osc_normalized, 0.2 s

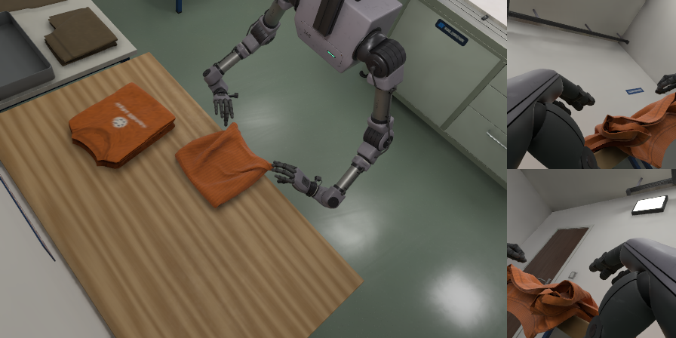R 312 -167 14, 50 79 -37, 20 31 93, 96, tips 15 -12 123, 26 106 124, 5 106 125, -16 106 122, -39 98 105. L 314 163 14, 49 -79 -36, -18 31 -93, 96, tips 15 11 123, 25 -101 126, 5 -106 125, -16 -106 121, -39 -100 104. Base. Camera 1114 595 1362, -45 -31 -84, -74 65 16

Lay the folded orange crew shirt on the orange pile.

[0.072, 0.046, -0.028, 0.029, -0.020, 0.041, -1.00, 0.000, 0.000, 0.000, 0.000, 0.000, 0.000, 0.000, 0.000, 0.000, 0.000, 0.000, 0.000, 0.000, 0.000, 0.000, 0.074, -0.048, -0.025, -0.017, -0.012, -0.031, -1.00, 0.000, 0.000, 0.000, 0.000, 0.000, 0.000, 0.000, 0.000, 0.000, 0.000, 0.000, 0.000, 0.000, 0.000, 0.000, 0.000, 0.000, 0.000]
